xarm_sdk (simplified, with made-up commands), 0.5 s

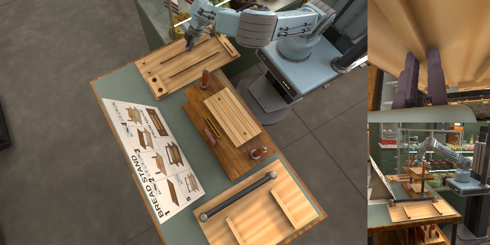R 491 -250 24, 34 0 -94, -2 100 0, 12. Base. Camera 798 332 853, -11 -30 -95, -87 48 -5
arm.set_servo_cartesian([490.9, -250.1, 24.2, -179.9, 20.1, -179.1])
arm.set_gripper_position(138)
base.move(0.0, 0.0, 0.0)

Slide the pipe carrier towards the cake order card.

arm.set_servo_cartesian([505.6, -249.8, 24.2, -179.9, 20.1, -179.0])
arm.set_gripper_position(4)
